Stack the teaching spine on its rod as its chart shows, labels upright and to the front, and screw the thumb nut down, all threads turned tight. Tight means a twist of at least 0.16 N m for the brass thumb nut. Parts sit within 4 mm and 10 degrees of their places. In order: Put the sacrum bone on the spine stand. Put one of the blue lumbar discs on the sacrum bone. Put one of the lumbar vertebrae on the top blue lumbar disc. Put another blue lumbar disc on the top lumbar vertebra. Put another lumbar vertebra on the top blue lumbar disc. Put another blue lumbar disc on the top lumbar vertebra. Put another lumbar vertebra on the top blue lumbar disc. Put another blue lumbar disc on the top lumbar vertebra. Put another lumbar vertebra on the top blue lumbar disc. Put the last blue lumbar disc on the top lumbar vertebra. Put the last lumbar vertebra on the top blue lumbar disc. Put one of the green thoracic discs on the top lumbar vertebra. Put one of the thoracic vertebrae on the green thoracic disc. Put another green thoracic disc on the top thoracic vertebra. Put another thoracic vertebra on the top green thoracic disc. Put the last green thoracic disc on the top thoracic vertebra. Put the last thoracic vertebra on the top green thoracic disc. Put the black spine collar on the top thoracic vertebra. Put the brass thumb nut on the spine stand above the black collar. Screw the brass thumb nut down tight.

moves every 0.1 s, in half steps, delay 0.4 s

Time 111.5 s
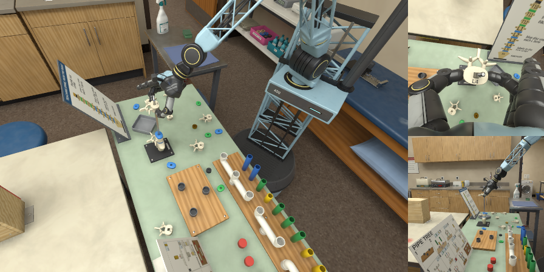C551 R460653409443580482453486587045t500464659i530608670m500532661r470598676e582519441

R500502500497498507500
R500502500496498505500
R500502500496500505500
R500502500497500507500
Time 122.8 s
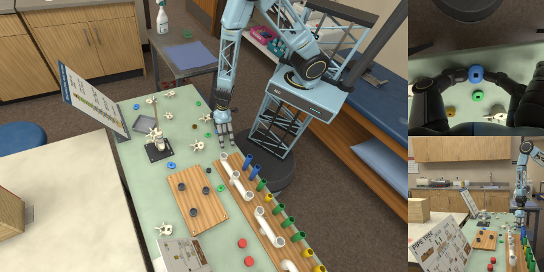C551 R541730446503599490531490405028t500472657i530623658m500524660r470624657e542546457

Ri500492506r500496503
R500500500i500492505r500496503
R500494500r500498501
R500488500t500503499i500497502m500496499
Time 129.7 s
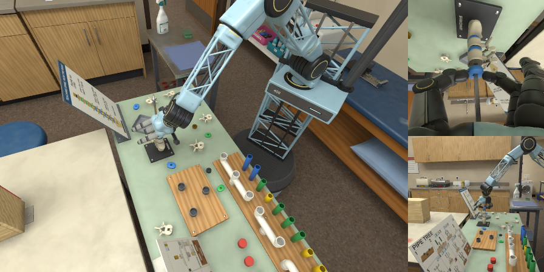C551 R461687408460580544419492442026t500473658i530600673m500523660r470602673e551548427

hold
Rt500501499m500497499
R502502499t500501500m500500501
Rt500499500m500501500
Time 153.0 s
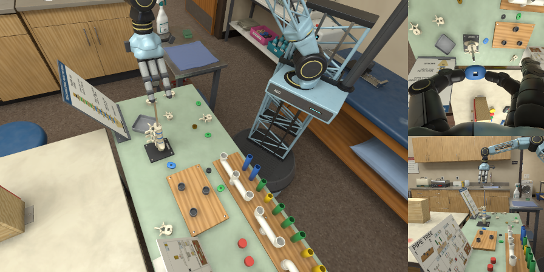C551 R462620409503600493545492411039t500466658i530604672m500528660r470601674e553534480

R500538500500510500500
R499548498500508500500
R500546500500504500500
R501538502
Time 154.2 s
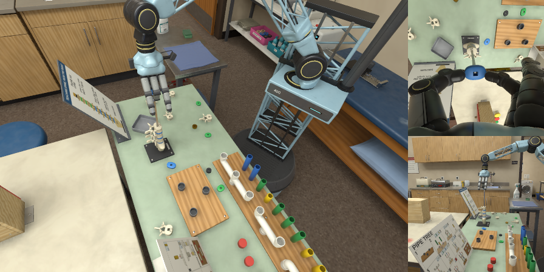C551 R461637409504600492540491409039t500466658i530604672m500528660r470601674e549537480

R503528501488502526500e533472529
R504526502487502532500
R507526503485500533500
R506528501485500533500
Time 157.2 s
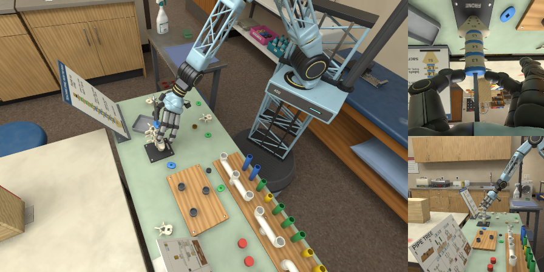C551 R462680409449581469544493411037t500466658i530600673m500527661r470600674e558531459

Rt500495502i500508496m500507499r500508496
Rt500493508i500514492m500509504r500515491
Rt500492509i500516490m500510506r500518488
Rt500496506i500515489m500506506r500516489
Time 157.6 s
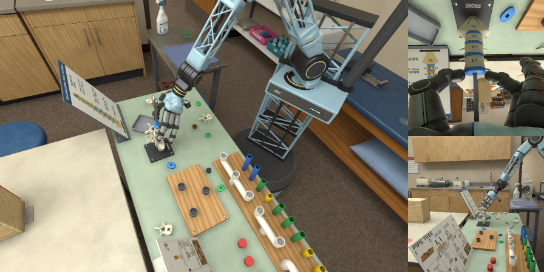C551 R462680409449581469544493411040t500465658i530600673m500529661r470600674e558530459

Rt500500501i500511491r500511491
Rt500504496i500509493m500496495r500508494
R500502500t500509492m500495493
Rt500507493m500495494
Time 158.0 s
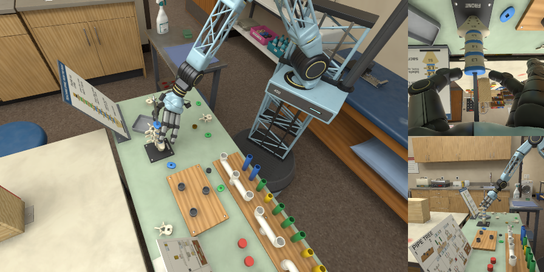C551 R462680409449581469544493411059t500458666i530618662m500540667r470620661e558530459

Rt500504494m500496497
Rt500500497m500496499
Rm500496500
Rt500500501m500495500
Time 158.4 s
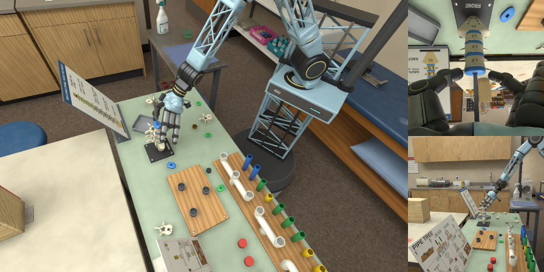C551 R462680409449581469544493411047t500464661i530625656m500535661r470622659e558531459

Rt500502501m500495500
R500500500500502500500m500495500
R500500500500510500500t500503500m500495500
R501500497500516500500t500502500m500499499
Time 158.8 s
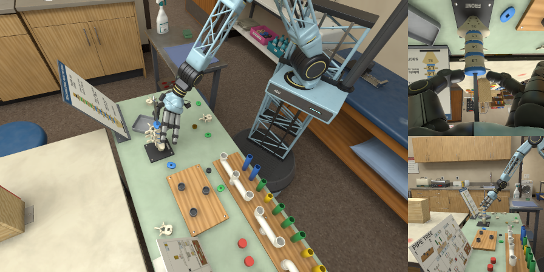C551 R462680409449581469544493411042t500465657i530625657m500530660r470623659e558531459

R501502497500520500500t500503499i500498502m500496498r500500499
R499502498500518500500t500505499i500494505m500495498r500496503
R500500500503510501500i500491508r500493506
R500500500i500491507r500494505
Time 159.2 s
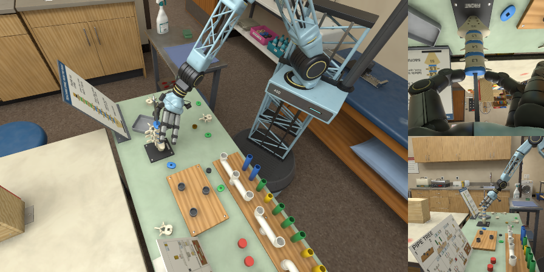C551 R462680409448580472538493408038t500466658i530625657m500527661r470623659e560530453

Ri500492506m500494498r500496503
Ri500493505
Rt500503499i500497502m500496499r500499501
R500500500t500501500i500502499m500499500r500502499
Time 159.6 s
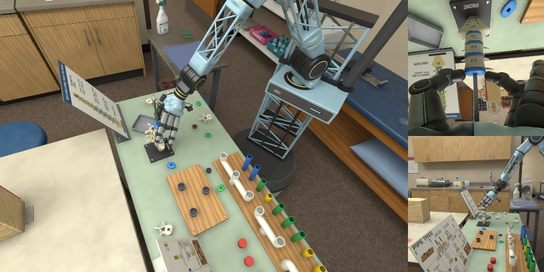C551 R462680409445580477531493405038t500467658i530617663m500528660r470615666e563530445

Rt500499500i500504497m500501500
Ri500504497
Rt500498500m500502500r500501499
Rt500498500i500504497m500502500
Rt500495500m500504500
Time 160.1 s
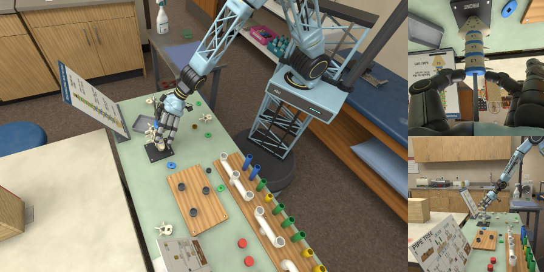C551 R462680409445581477531493405038t500467658i530614666m500528660r470613667e563530444

Rt500493505i500508494m500508503r500505496
Rt500494507m500509507r500508494
Ri500505496r500508493
Ri500505496r500506495
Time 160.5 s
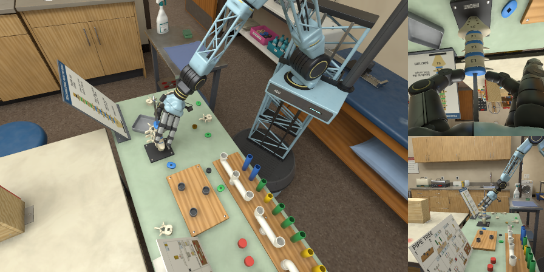C551 R462680409445581477531494405041t500465658i530614666m500530660r470614666e563530444

Rt500499502i500505496r500504496
R503496501t500499501i500504496
R507494503t500500499
R510488505r500501499
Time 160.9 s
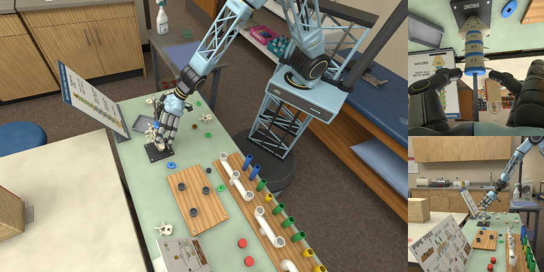C551 R462680409445581477531494405057t500458665i530620661m500539667r470621660e563530444

R516482506
R526472512
R540468515499502498500
R557474516498504494500
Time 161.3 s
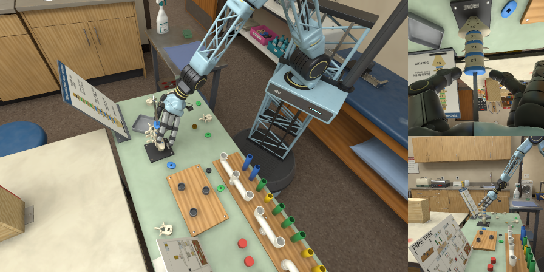C551 R463678410445580477531494405058t500458666i530624657m500539667r470624657e564529445

R574486519500510488500
R583494530497520481500
R586498542494530475500
R578504564492538472500
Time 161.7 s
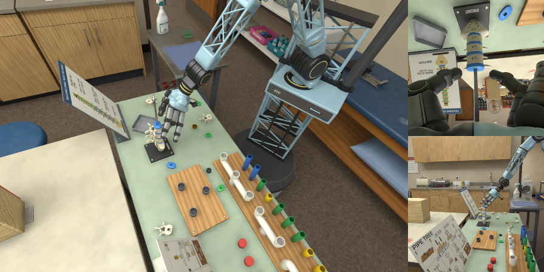C551 R470673412446581477530493405057t500458665i530625657m500539667r470624657e572522449

R570510576491544468500
R550516589493550467500
R529522598493554467500
R508530599496556467500
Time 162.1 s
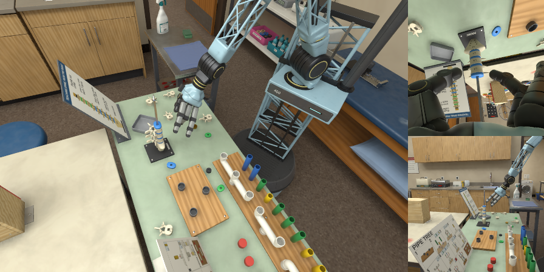C551 R488672420454587483511486402057t500458665i530625657m500539667r470624657e581516456

R489532602497560469500
R476534596499562472500
R467534590499562477500
R458536586500564481500
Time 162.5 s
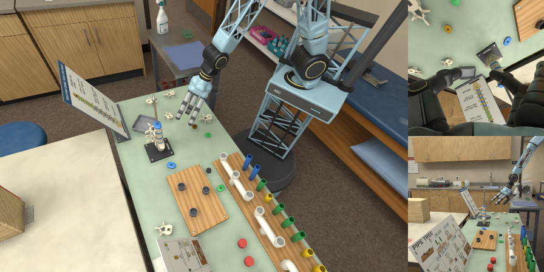C551 R498676439470595492470482406057t500458665i530625657m500539667r470624657e579516468

R450538586502564485500
R444540580502564492500
R440540574501564497500
R434540571498564501500
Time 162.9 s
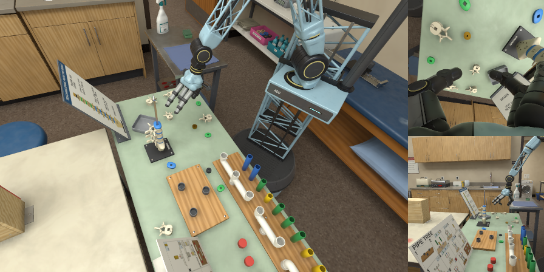C551 R493683460487599500428491431057t500458665i530625657m500539667r470624657e567523471

R425542569497564502500
R419542563498562504500
R417544555498560504500
R410546548498558504500
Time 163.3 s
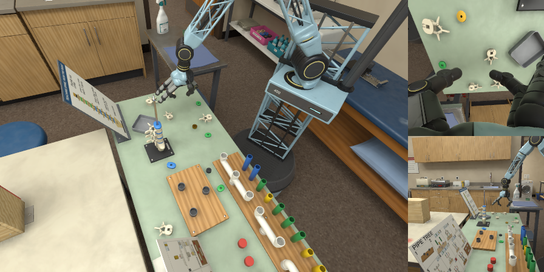C551 R479693479495600504402496480057t500458665i530625657m500539667r470624657e553533471

R404546542498554504500
R408544530499546506500
R416538520499536506500
R424532511499528506500
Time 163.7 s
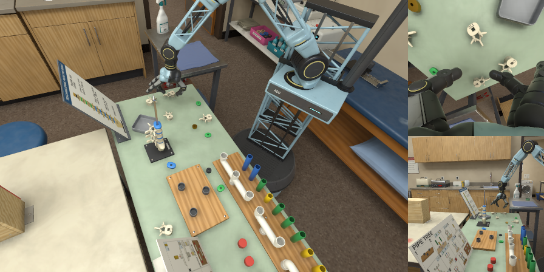C551 R463701490496600504402495521057t500458665i530625657m500539667r470624657e539548472

R431530506500522504500
R442524499499512503500
R455518496499504503500
R476510499
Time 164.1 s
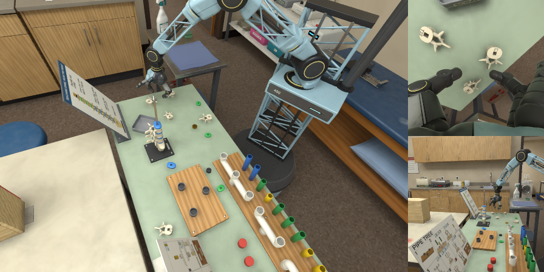C551 R443710497495600504415494552057t500458665i530625657m500539667r470624657e528565471

R493504500501500502500
hold
hold
R502516499
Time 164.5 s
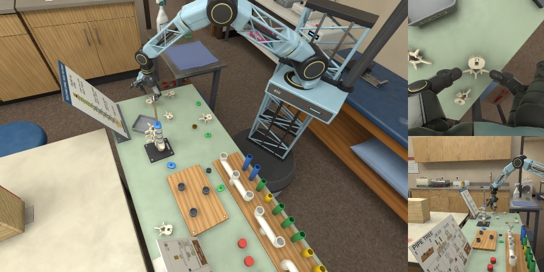C551 R432715497495600504419493559057t500458665i530625657m500539667r470624657e523575471

R502532499500498500500
R500542500
R498542501
R502536499
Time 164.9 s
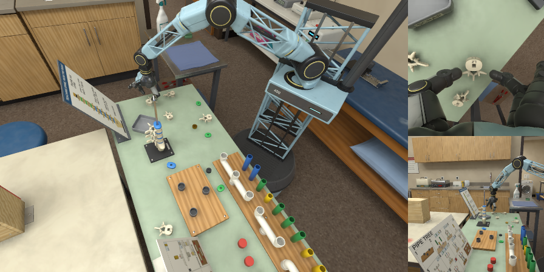C551 R432715497494600504419493559057t500458665i530625657m500539667r470624657e523576470

R502528499
R502518499
R500512500t500502498m500498497
R500508500t500505493m500495493
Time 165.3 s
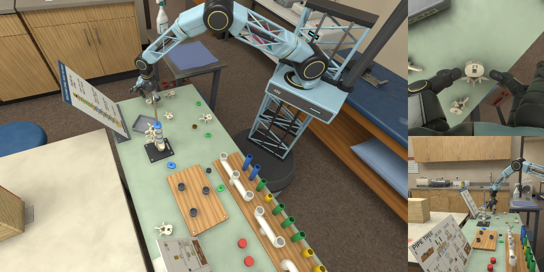C551 R432725497495600504419493558057t500458665i530625657m500539667r470624657e520582471

R498508501
R498506501m500496496
Rt500502498m500496498
Rm500496499
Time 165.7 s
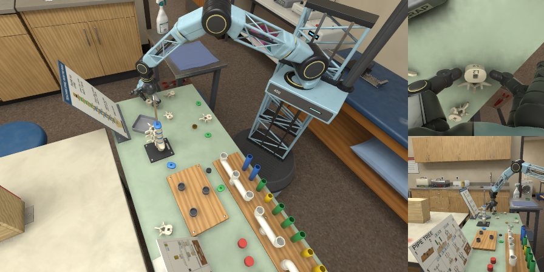C551 R432728497495600504419493558055t500459664i530625657m500538666r470624657e519583471

Rt500502500m500495499
Rt500503501m500499500
Rt500500502i500499501m500498499r500499501
Rt500502502i500494505m500495498r500495504
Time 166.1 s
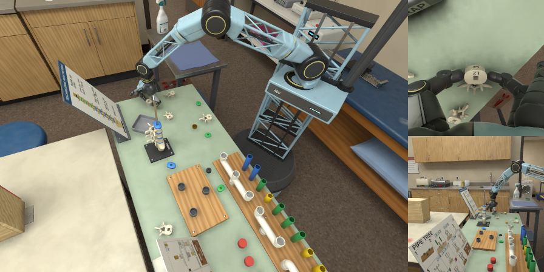C551 R432729497494600504419493558044t500464657i530625657m500532660r470624657e519584471

Ri500493506m500494498r500493506
Rt500503499i500492506m500494498r500492506
Rt500503498i500492506r500492506
Ri500492506m500495499r500492506
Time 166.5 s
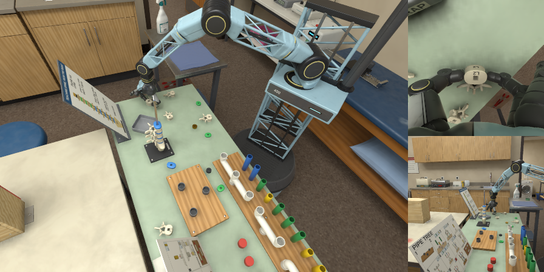C551 R432729497494600504419493558043t500464658i530624657m500531660r470624657e519584471

Ri500492505r500492505
R500498500i500492505r500492505
R500492500t500503498i500492505r500492505
R502484499i500492505r500492505
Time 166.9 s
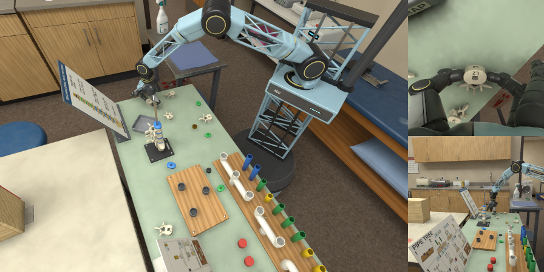C551 R432729497494600504419493558042t500465659i530614665m500530659r470614665e519584471

R502476499i500492505r500492504
R500468500500498500500i500491504r500492504
R501454497500496500500i500493503r500493504
R506440494500492500500
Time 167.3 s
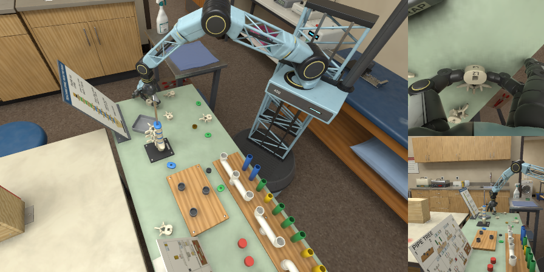C551 R432728497494600504419493558042t500465658i530606671m500530660r470606670e520583471

R509426487500484500500
R512418481501474497500
R514408474502462496500
R517400468501454494500
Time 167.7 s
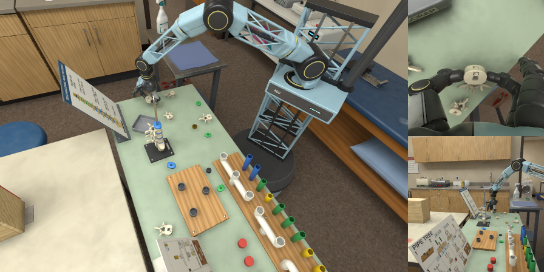C551 R432720496494600504418493556042t500465658i530596675m500530660r470597675e523576471

R521396463500446496500
R522398460500442496500
R523402457501440494500
R522406456501438494500
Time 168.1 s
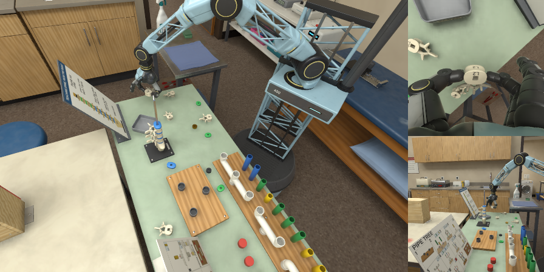C551 R435698491494600503405494531042t500465658i530595676m500530660r470595676e530561471

R522410453500436496500
R522412453500436496500
R523416450500436496500
R522418446498434497500
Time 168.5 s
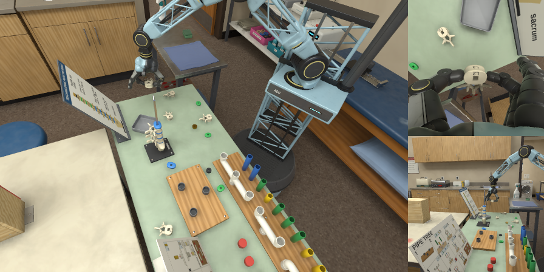C551 R440679482496600502400496492042t500465658i530595676m500530660r470595676e540547472

R522420446498434497500
R524422444498436497500
R524426440498436497500
R523426436499434498500
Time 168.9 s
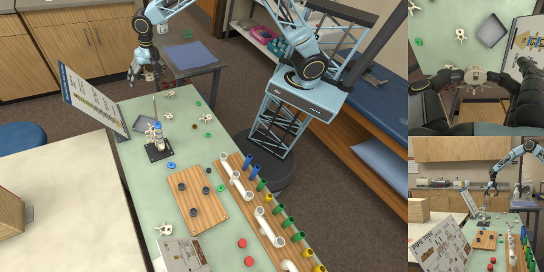C551 R445659470497600500420498441042t500465658i530595676m500530660r470595676e550537473

R523428431497434499500
R524432426496436498500
R523436421497440499500
R525440416497442499500
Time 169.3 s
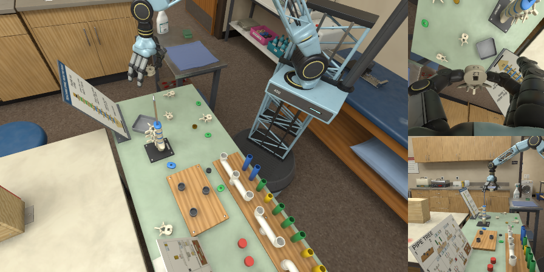C551 R450644459499600498452498412042t500465658i530595676m500530660r470595676e557530474

R526446410497446499500
R523454410497450499500
R518468413497458499500
R516478417497466499500
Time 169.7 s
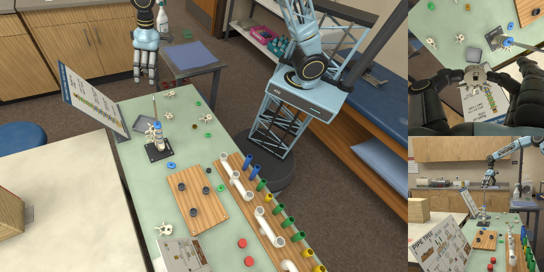C551 R455630443500600496498496400042t500465658i530595676m500530660r470595676e562526472

R513488423497472499500
R512494433497480499500
R507500448498490501500
R506502461
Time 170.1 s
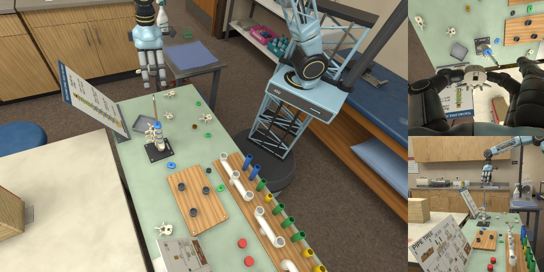C551 R460620421502600495536494407042t500465658i530595676m500530660r470595676e563526468

R502502477
hold
hold
R501500502
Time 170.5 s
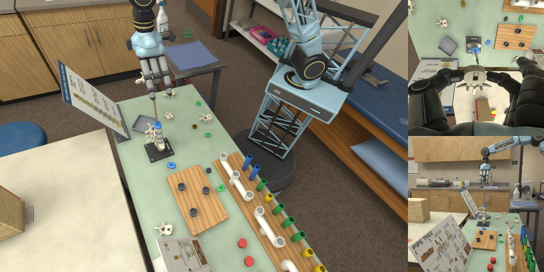C551 R462620410503600495545494411042t500465658i530595676m500530660r470595676e561527464

hold
hold
R500518500
R501536502500498500500
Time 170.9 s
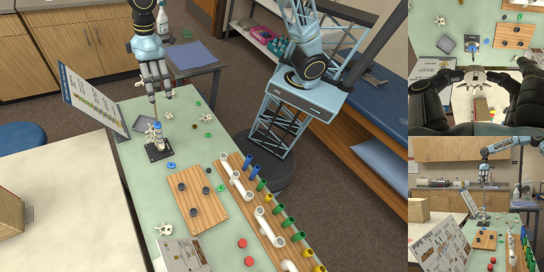C551 R462620408503600494545494411042t500465658i530595676m500530660r470595676e561528463

R500546500e486510509
R500544500
R501536502
R502528499
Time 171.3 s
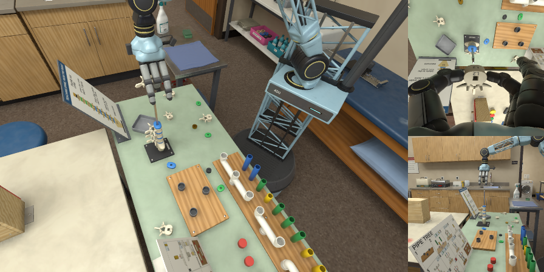C551 R462624408503600494545494411042t500465658i530595676m500530660r470595676e560528463

R502522499
R500522500
R498524501
R501528502
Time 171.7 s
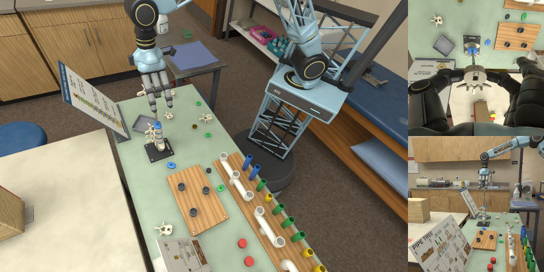C551 R462632408503600494546494411042t500465658i530595676m500530660r470595676e558530464

R501530502
R500530500498500501500
R500530500493500511500
R501528502487500525500
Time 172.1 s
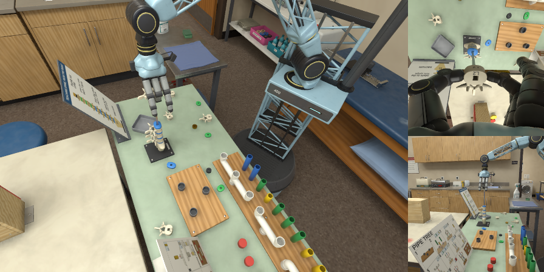C551 R462639409503600494546494411041t500465657i530595676m500530660r470595676e556531464

R504524502484502531500
R503526501483502532500
R503530501483500532500
R503526501483500532500
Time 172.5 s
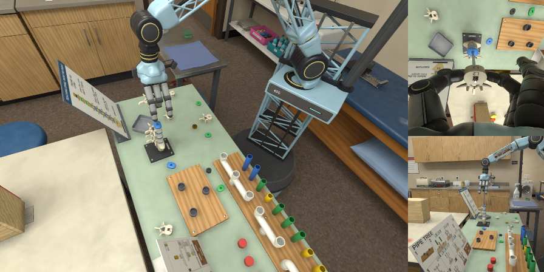C551 R461645408494599490546493412042t500465657i530595676m500530660r470595676e558529466

R503524501483500532500
R503526501482502531500t500505498i500499501m500494499
R503530501483502530500
R503538501486500526500
